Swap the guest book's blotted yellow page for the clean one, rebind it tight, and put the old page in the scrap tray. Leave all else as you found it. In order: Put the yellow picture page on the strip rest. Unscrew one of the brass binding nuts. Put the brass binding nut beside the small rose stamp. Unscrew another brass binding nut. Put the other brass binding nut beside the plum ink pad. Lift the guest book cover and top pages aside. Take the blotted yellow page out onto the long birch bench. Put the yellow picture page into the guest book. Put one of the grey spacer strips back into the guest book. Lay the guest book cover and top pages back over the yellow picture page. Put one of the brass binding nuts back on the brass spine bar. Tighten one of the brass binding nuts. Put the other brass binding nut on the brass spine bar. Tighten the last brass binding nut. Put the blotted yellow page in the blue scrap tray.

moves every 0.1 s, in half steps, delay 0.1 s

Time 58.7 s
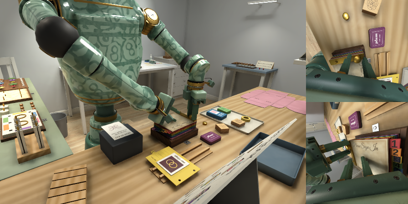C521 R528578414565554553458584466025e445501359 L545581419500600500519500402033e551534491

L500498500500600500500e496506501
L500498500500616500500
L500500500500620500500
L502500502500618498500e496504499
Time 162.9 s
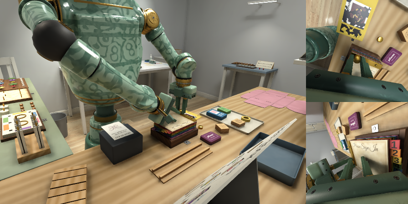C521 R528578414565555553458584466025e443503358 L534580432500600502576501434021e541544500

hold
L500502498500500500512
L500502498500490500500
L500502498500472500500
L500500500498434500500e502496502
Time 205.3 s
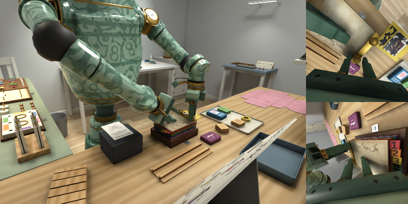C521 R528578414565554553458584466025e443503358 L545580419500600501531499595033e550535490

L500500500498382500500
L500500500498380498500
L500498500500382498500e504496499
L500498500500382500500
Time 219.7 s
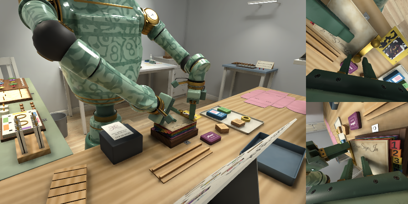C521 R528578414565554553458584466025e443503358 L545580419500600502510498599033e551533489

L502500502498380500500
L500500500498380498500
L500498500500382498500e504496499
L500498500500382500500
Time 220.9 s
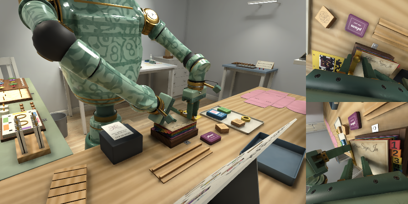C521 R528578414565554553458584466025e443503358 L545580419501600502439502421033e554530489

L500498500498380500500
L500500500500390500500
L500500500500432500500
L500500500500476500500
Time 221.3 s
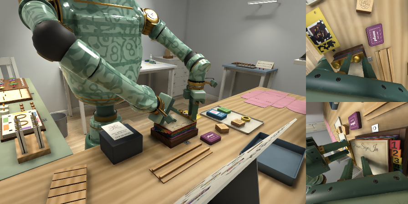C521 R528578414565554553458584466025e443503358 L545580419500600502516502401033e555529490

L500498500
hold
L500500500500502500467
L500500500500512500500
L500498500500528500500
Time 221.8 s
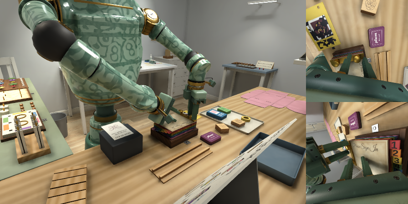C521 R528578414565554553458584466025e443503358 L545580419500600502519502402021e555528490

L500498500500564500500e494508501
L500498500500600500500
L500498500500616502500
L500498500502618502500e494506499
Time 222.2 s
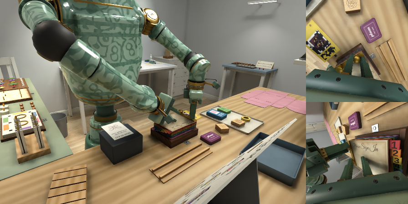C521 R528578414565554553458584466025e443503358 L545580419500600501464501407021e554530490

L500498500502618502500
L500498500500618500500
L500498500500618500500
L500498500502618502500e494508499
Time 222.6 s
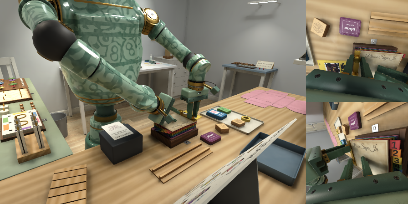C521 R528578414565554553458584466025e443503358 L545580419500600501405501469021e553531490

L500498500502618502500
L500498500500618502500
L500498500500618502500e496508501
L500498500500618500500
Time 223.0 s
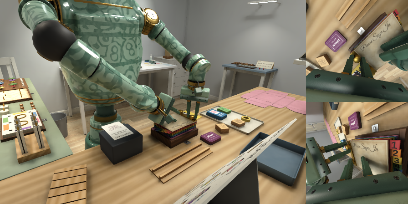C521 R528578414565554553458584466025e443503358 L545580419500600501416499554021e552532490

L500498500502618500500
L500498500502618500500e494504499
L500498500500618502500
L500498500500618502500
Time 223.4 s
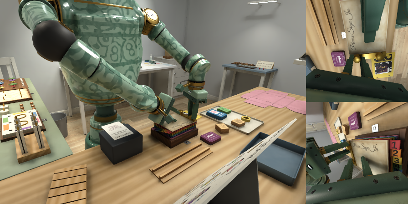C521 R528578414565554553458584466025e443503358 L545580419500600502489498599022e551534490

L500498500500618500500e494508499
L500500500502618500500
L500500500502620502500
L500500500500620502500e492508499
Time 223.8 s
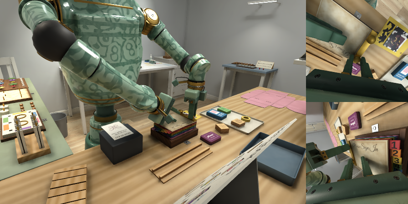C521 R528578414565554553458584466025e443503358 L545580419500600502570499571022e550534489

L500500500500620502500
L500500502500618500500
L500500500500618500500e492508499
L500500500502610500500
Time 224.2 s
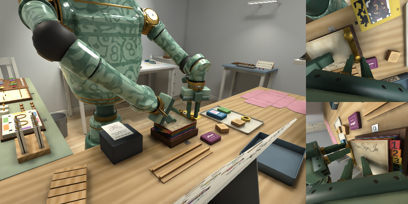C521 R528578414565554553458584466025e443503358 L545580419500600501600500490022e549536490

L500500500502570500500
L500500500500526500500
hold
hold
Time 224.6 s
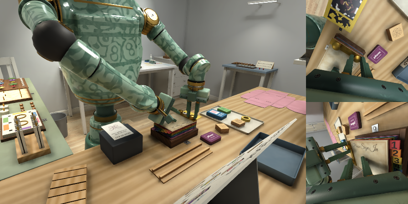C521 R528578414565554553458584466025e443503358 L545580419500600501587500450021e548536489

hold
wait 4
L502502502500524500500
L502502502500544500500e494506501
L500500500500532500500
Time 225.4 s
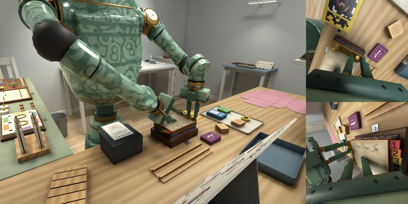C521 R528578414565554553458584466025e443503358 L545580419500600501578500437021e548537490

L500500500
L500500500500504500500
hold
hold
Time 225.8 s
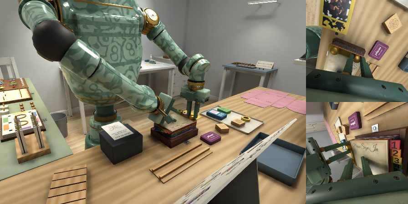C521 R528578414565554553458584466025e443503358 L545580419500600501575500434021e548537490

L500500500500502500512
hold
hold
hold
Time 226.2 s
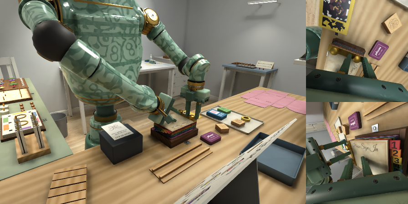C521 R528578414565554553458584466025e443503358 L545580419500600501574500433033e548537490

R498500500 L500496500
R494482497 L500478502
R486464488 L499462506500494500500
R460460468 L498468512500466500500
R435468447 L500482518500438500500
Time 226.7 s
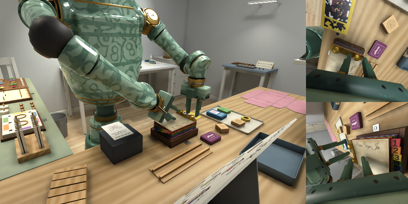C521 R526573412565555553457584466026e439498354 L545575420501600501577500437033e551533490

R422472437 L501494522500420500500e513488520
R416474434 L501498524500412500500e509490523
R417474432 L500500528500410500500e511488526
R418474434 L500500528500410500500e512486528
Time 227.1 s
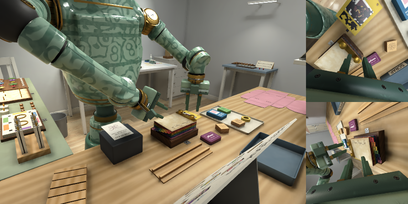C521 R509567398565555553457584466026e422487345 L545574425500600501600500493033e554531496

R424478439 L500502528500412500500e510486528
R435480447 L502500529500412498500e508486527
R462488470 L502500529500410498500
R487496492 L500500528500410500500
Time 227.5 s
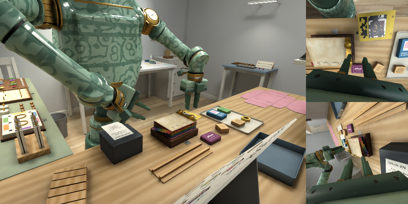C521 R494562386565555553457584466026e411479342 L545574431500600502583499556033e556527502

L502500527500410500500
R500500500 L502500527500410498500
L500500526500412498500e502490527
L500502526498412500500e500492528
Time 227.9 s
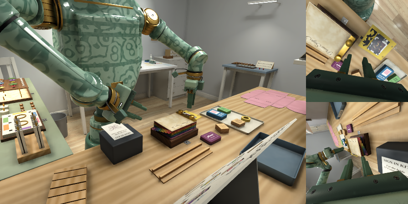C521 R493562385565555553457584466026e411479342 L546574437500600502528498596033e558524508

L500504526498410500500e502490527
L500506526500410500500e503488525
L502510527500410498500e500490526
L502514529500410498500e498490528
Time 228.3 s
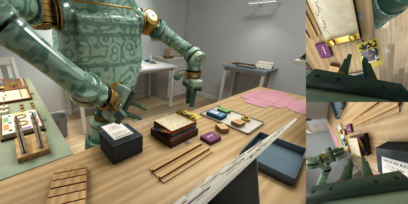C521 R493562385565555553457584466026e411479342 L546575442500600501462499592033e558522514

L500518530500410500500e496492530
L500522530500412500500
L502524529500412500500
L502524527500410500500
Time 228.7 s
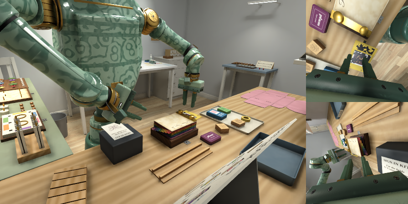C521 R493562385565555553457584466026e411479342 L546579448500600501417499555033e557520519

L500524526500410498500
L500524528500412498500
L500524528498412498500
L502524527498412500500
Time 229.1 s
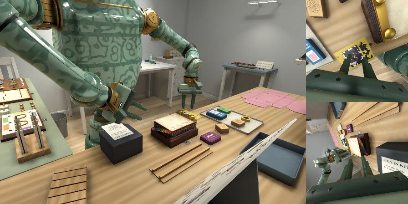C521 R493562385565555553457584466026e411479342 L547585455500600502402500483033e556518525

L501522524500418500500
L501520522500430500500e489502519
L500512514500458498500
L499502506500486500500
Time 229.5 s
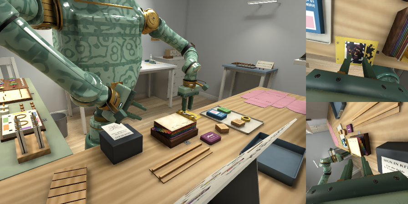C521 R493562385565555553457584466026e411479342 L547590460500600502426501432033e554518529

hold
hold
L504516503500500500540
L507532505500502500540
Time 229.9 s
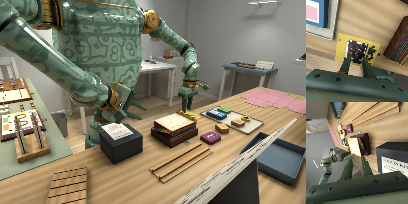C521 R493562385565555553457584466026e411479342 L547590460500600502428501431033e554518529

L505540505500502502533
L502536502
L500526500
L500516500
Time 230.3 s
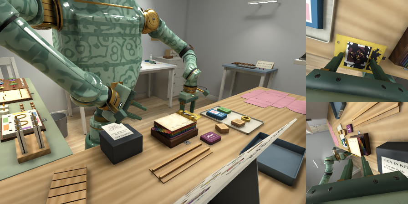C521 R493562385565555553457584466026e411479342 L548598461499600502428500431080e552522529

L500508502
hold
hold
L500500500500500498460
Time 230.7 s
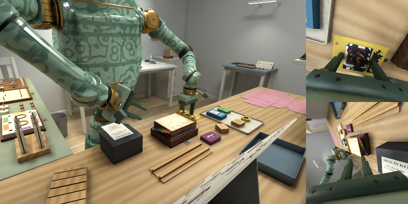C521 R493562385565555553457584466026e411479342 L548600461499600501428500431080e552522529

L500500500500500498460
L500502500500500500460
L500502500500500500490
L500498502502500500490
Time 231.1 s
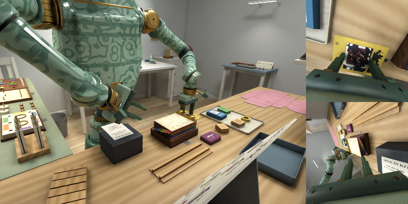C521 R493562385565555553457584466026e411479342 L548600461499600501428500431071e552522529

L500486502502500500490
L500470500
L503462494
L510460489
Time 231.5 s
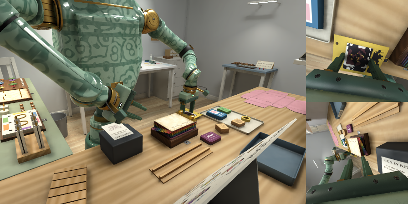C521 R493562385565555553457584466026e411479342 L549596461499600502428501431071e552521529

L524452475
L536442459
L545436452
L547436450
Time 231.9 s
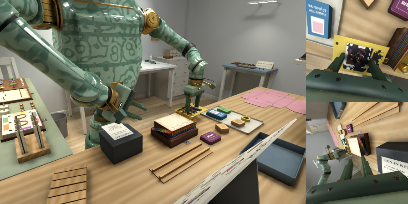C521 R493562385565555553457584466026e411479342 L555585454499600502427501431071e556518525

L543442455
L534454462
L519472478
hold
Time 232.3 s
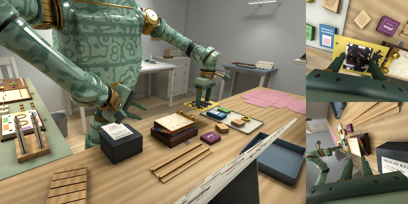C521 R493562385565555553457584466026e411479342 L563573445499600502428501431071e560516516

hold
hold
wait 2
B500501496
B500506486
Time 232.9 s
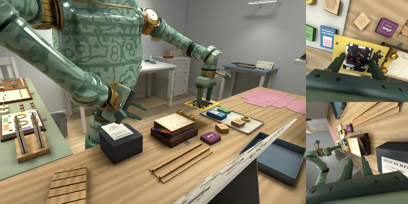C521 R493562385565555553457584466026e411479342 L563573444499600502427501431071e560516515

B500512471
B500518456
B500523444
B500526436
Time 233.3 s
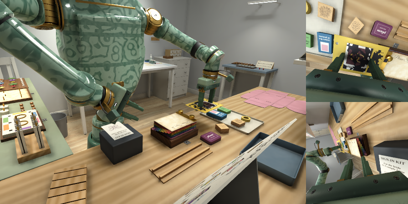C521 R489562384570555546454584470026e401479351 L565573436499600502421501439071e571516505

B500528430
B501528429
B501527432
B500525438
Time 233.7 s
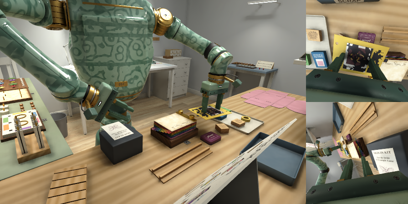C521 R480562382578555531449584481026e387479369 L565573417500600502410501457071e586516483

B500521448
L500498502498500500500 B500516460
B500510474
hold
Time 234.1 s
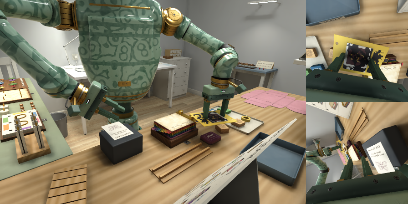C521 R475562382581555520447584488026e382479379 L563573405500600502405501470071e591516471

hold
hold
hold
L500500500
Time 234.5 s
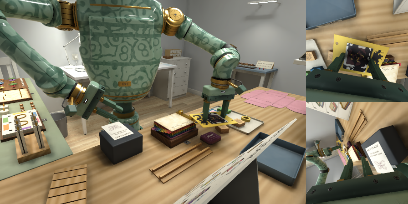C521 R473562382582555518447584489026e381479381 L563573403500600502404501471071e592516469

hold
hold
L528506486500490500500
L561514470500482500500
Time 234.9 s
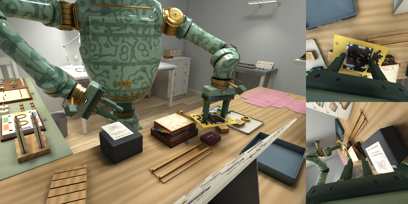C521 R474562382582555518447584489026e381479381 L563573403500600502404501471071e592516469

L580518461500476500500
L587520457498474500500
L589520456498472500500
L589520454498472498500
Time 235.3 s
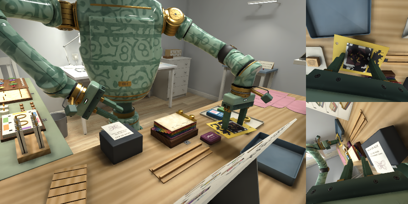C521 R474562382582555518446584489026e381479381 L583579393499600502413500451071e590518464

L589520454498472498500
L589520454498472498500
L582518459498476498500
L569516465498480498500
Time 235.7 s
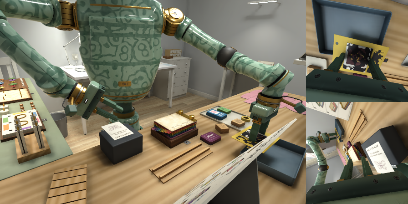C521 R474562382582555518446584489026e381479381 L602583384498600502424500435071e585519452

L541508479498486498500
L515502494
L504498501
hold
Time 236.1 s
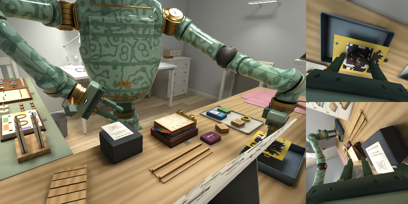C521 R474562382582555518446584489026e381479381 L607585381499600501428500430071e583518447

hold
hold
L504520503500502500500
L508542503
L506552503
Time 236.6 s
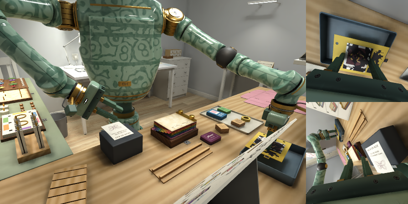C521 R474562382582555518446584489026e381479381 L608589381499600502428500431071e582519446

L502550500
L500538500
L500524500
hold
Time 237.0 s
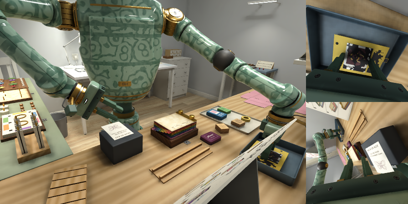C521 R474562382582555518446584489026e381479381 L608598381499600502428500431071e578521442

hold
L500500502
hold
L500498500502500500510
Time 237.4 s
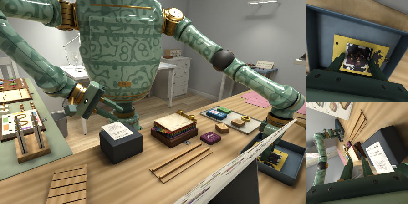C521 R474562382582555518446584489026e381479381 L608599381499600501428500431071e578522442

L500498500502500500509
L500498500500500500500
hold
L500496502
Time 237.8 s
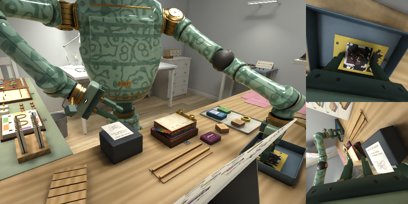C521 R474562382582555518446584489026e381479381 L608598381499600502428501431080e577521442

L498480502
L498462502
L499450504
L495444505
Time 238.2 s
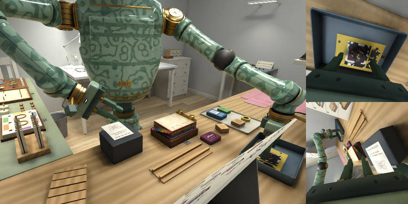C521 R474562382582555518446584489026e381479381 L608593381499600502428501431080e580521444

L490438511
L483436520
L476430531
L471426534
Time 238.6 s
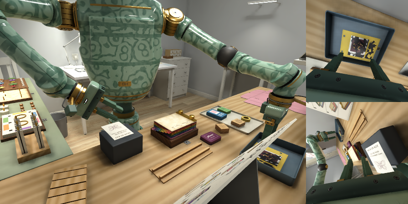C521 R474562382582555518447584489026e381479381 L605577385500600502428501431080e588517455

L473434535
L478448527
L486470516
hold
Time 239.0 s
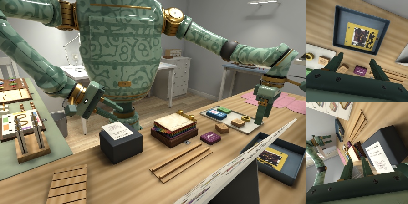C521 R474562382582555518447584489026e381479381 L600566391500600501428501431080e592513461

hold
hold
hold
hold
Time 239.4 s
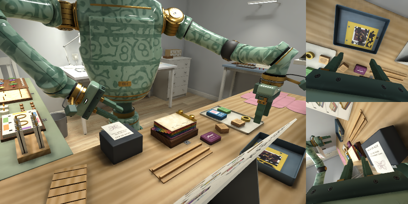C521 R474562382582555518446584489026e381479381 L600566391499600502428501431080e592512462

hold
hold
hold
hold
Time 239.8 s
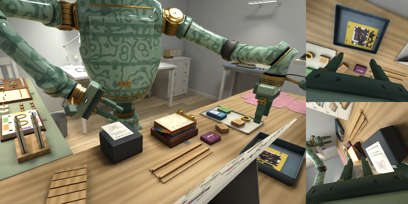C521 R474562382582555518446584489026e381479381 L600566391499600502428501431080e592512462

hold
hold
hold
hold
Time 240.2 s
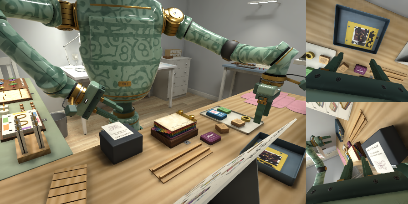C521 R474562382582555518446584489026e381479381 L600566391499600502428501431080e592512462

done
